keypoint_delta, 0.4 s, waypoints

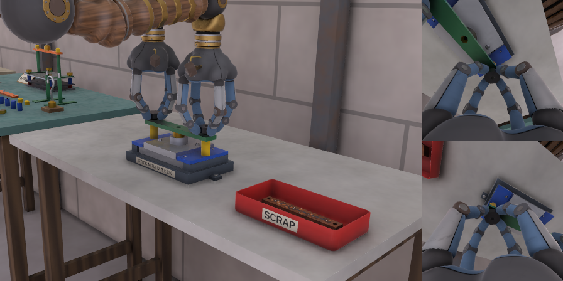R -5 271 1098, 0 100 0, -45 0 89, 30, tips 0 -25 178, 24 0 179, -1 25 178, -25 0 178. L -142 270 1239, 0 100 0, -58 0 -81, 30, tips 0 24 179, 25 0 179, 1 -25 178, -24 0 179. Camera 392, 1 27 96, 100 -2 0

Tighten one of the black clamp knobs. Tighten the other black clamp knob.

R501499500465500511531500489t500514493i479500489m501481490r519500490 L500499500494500534506500466t500485492i479501489m500519490r520500489
